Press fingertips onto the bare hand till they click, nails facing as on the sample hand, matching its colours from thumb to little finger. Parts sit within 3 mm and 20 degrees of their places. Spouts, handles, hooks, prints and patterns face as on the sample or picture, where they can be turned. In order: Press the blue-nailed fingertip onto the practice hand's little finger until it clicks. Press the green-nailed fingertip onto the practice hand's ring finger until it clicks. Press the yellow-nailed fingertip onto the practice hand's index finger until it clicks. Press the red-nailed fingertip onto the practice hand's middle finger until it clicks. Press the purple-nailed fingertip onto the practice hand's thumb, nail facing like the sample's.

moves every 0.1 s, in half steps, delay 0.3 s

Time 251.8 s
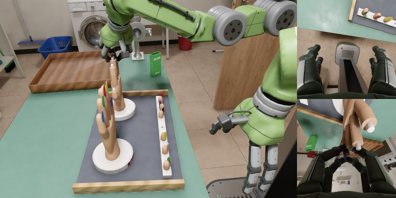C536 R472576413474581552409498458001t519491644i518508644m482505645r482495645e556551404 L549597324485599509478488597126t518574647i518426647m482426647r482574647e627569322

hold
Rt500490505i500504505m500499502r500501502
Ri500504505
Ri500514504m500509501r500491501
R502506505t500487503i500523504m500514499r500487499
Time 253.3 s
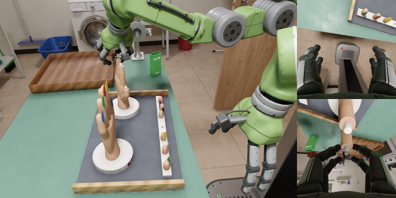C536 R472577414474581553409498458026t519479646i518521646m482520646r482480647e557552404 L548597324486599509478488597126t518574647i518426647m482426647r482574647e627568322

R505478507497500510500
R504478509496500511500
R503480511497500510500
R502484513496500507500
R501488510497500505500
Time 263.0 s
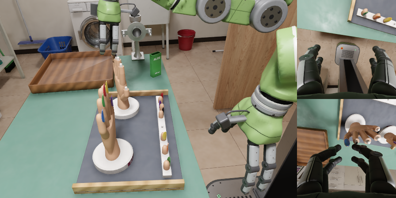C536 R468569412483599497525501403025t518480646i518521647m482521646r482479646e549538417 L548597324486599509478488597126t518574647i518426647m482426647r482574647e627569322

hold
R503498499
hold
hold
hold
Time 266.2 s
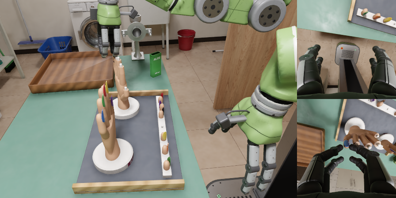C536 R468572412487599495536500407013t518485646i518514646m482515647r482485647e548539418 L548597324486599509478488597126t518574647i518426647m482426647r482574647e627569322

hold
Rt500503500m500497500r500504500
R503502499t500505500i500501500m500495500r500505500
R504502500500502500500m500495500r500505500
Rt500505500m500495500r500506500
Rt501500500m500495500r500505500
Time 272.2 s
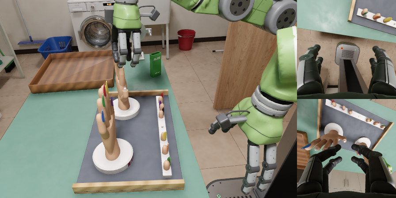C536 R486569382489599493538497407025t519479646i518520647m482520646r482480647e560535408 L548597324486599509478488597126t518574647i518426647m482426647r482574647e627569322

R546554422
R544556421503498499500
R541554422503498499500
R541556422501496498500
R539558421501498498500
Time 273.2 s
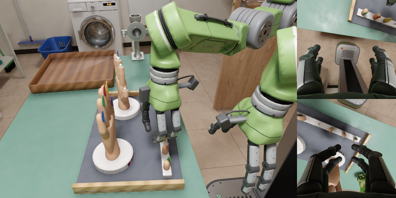C536 R508598341492600497542500409025t519479646i518520647m482520646r482480647e571550392 L548597324486599509478488597126t518574647i518426647m482426647r482574647e627569322

R497520489
R497514496
R499506502
R501502503
hold
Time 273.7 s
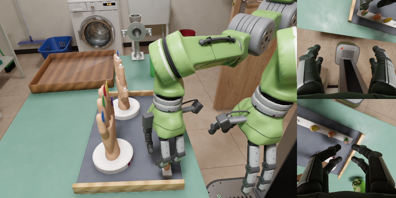C536 R508606333493600497542500409025t519479646i518520647m482520646r482480647e570552387 L548597324486599509478488597126t518574647i518426647m482426647r482574647e627569322

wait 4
R503498504
hold
hold
hold
R502514501500498500500
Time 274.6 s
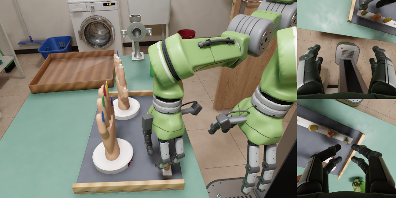C536 R508607333492600496542500409025t519479646i518520647m482520646r482480647e570553387 L548597324486599509478488597126t518574647i518426647m482426647r482574647e627569322

R500528500500496500500
R501532503500496500500
R501524503
R502518501499498502500
R502512501
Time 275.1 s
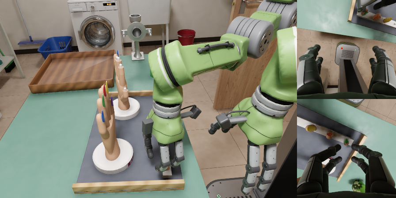C536 R508611333493600496544500410025t519479646i518520647m482520646r482480647e569554387 L548597324486599509478488597126t518574647i518426647m482426647r482574647e627569322

R503510502
R503506502
hold
R502500501
hold
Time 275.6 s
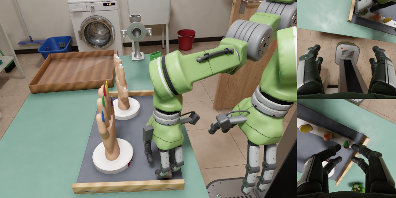C536 R508615333492600496545500411025t519479646i518520647m482520646r482480647e570556388 L548597324486599509478488597126t518574647i518426647m482426647r482574647e627569322

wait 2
R501500503t500504500i500495500m500496500r500505500
R503502504
Rt500504500i500495500m500496500r500505500
Rt500504500i500495500m500496500r500505500
Rt500504500i500495500m500496500r500505500
Rt500504500i500495500m500496500r500505500
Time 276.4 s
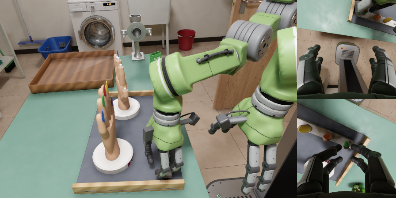C536 R508616333492600496545500411019t519482646i518517647m482518646r482483647e570557388 L548597324486599509478488597126t518574647i518426647m482426647r482574647e627569322

Rt500499500i500499500m500496500r500506500
Rm500496500r500506500
Rm500496500r500506500
Rm500496500
Rm500496500
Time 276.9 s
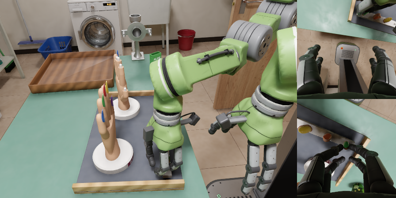C536 R508616333492600496545500411012t519486647i518513647m482513646r482489647e570557388 L548597324486599509478488597126t518574647i518426647m482426647r482574647e627569322

Rm500495500
Rt500504499i500493497m500495498r500507497
Rt500513495i500480491m500482491r500520489
Rt500521489i500469482m500471481r500531479
R502496501t500523488i500467480m500468478r500534476
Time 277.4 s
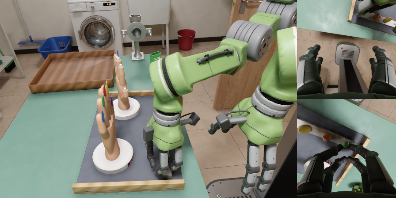C536 R508616333492600496545500411013t519484646i518514647m482508647r482494647e570557388 L548597324486599509478488597126t518574647i518426647m482426647r482574647e627569322

R501496503i500468481
R502502505t499515493i500474485m500471482r500531480
R502502505i500474485
Rt499516492i500473484m500470481r500532479
R503502504t500516491i500472482m500469479r500533477
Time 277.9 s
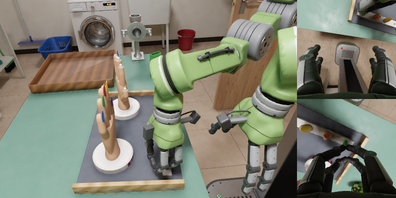C536 R508614333492600496545500411000t519492643i518506644m482506645r482497646e570556388 L549597324485599509478488597126t518574647i518426647m482426647r482574647e626569322

hold
hold
Rt500514492i500475484m500472482r500529480
R503500504t500504498i500490494m500488493r500512492
Rt500492502i500507501m500507500r500491499
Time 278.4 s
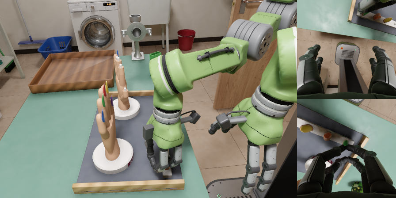C536 R508614333492600496545500411000t519492644i518506644m482506645r482497646e570556388 L548597324486599509478488597126t518574647i518426647m482426647r482574647e626569322

Rt500486504i500515503m500514501r500483501
hold
Ri500511502
R502500501499492502500
R503504499499484502500
R504506500498476503500
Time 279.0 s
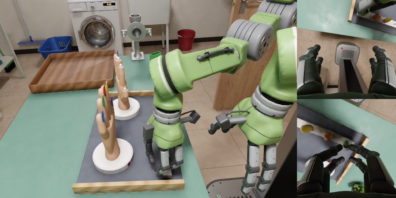C536 R508614333492600496545500411019t519481647i518516646m482516646r482484646e570556388 L548597324486599509478488597126t518574647i518426647m482426647r482574647e626569322

R505506498496470503500
R505506498496466503500
R504504497497468505500
R504504500498476503500
R504502500499484502500
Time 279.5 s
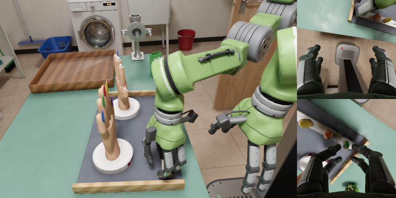C536 R509616333491599494558500419026t519479647i518521647m482520647r482480647e571558389 L548597324486599509478488597126t518574647i518426647m482426647r482574647e627569322

hold
R502500501499498502500
hold
hold
R500498504500514500500t500504500i500497500m500497500r500503500
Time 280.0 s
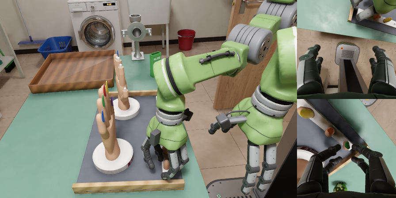C536 R509617332491599490573500431026t519479647i518521647m482520647r482480647e572560390 L548597324486599509478488597126t518574647i518426647m482426647r482574647e627569322

R501500507500526500500t500506500i500495500m500495500r500505500
R502500505500522500500t500506500m500495500r500505500
Rt500506500i500495500m500495500r500505500
Rt500506500i500495500m500495500r500505500
Rt500504500i500498500m500495500r500505500
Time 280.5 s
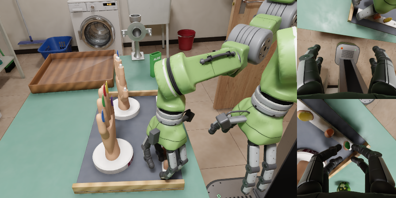C536 R509617333489599491566500425020t519482647i518519647m482518647r482482647e572560390 L548597324486599509478488597126t518574647i518426647m482426647r482574647e627569322

Rt500500499i500500499m500495500r500505500
Rm500495500r500505500
Rm500495500r500505500
Rm500495500r500506500
Rt500506498i500493498m500493497r500507497
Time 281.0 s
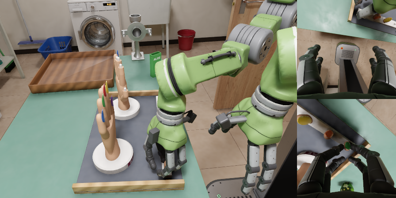C536 R509617333489599491563500423014t519487648i518517647m482511647r482489647e573560390 L548597324486599509478488597126t518574647i518426647m482426647r482574647e627569322

Rt500515493i500480491m500482489r500519489
Rt500523488i500468483m500471480r500529480
Rt500524487i500467481m500469479r500531479
R502496501i500467482
R502486501
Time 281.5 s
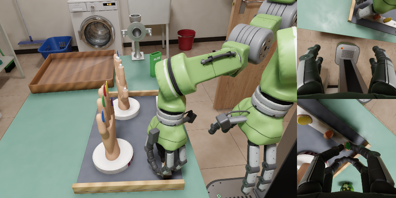C536 R509617333489599491563500423011t519488646i518516646m482506646r482495646e573560390 L548597324486599509478488597126t518574647i518426647m482426647r482574647e627569322

R503472504
R500454516
R499442531
R491432552
R484432569
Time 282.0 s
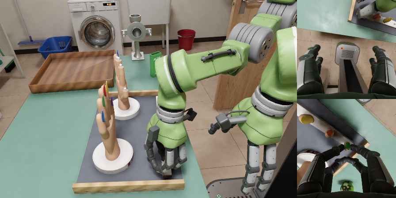C536 R509614333489599491563500423009t519489646i518515645m482505645r482496645e573559390 L548597324486599509478488597126t518574647i518426647m482426647r482574647e627569322

R478432581
R476438585501502498500
R473440586
R471442585
R470442586
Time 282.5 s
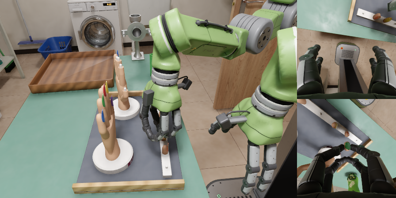C536 R505598347489599491563500423009t519489646i518515645m482505645r482496645e573554396 L548597324486599509478488597126t518574647i518426647m482426647r482574647e627569322

R470442586
R468444585e481474526
R467446584500502500500e473480524
R465444583e468476524
R462446584e466468524
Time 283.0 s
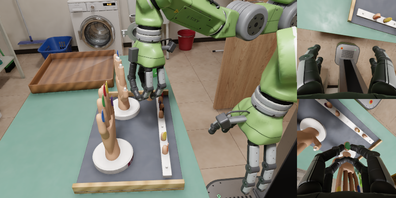C536 R497583369489599491563500422009t519489646i518515645m482505645r482496645e570547404 L548597324486599509478488597126t518574647i518426647m482426647r482574647e626569322

R457448581
R454450578
R454458566
R455468553
R459480537
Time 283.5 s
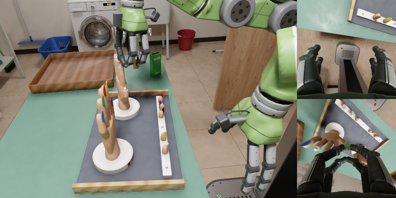C536 R487569390490599491562499422009t519489646i518515645m482505645r482496645e562539411 L548597324486599509478488597126t518574647i518426647m482426647r482574647e627569322

R466490524e468484508
R476500514e480492503
R484504507e488496500
R492506502e494500499
R498504499e500498500 Le498502499
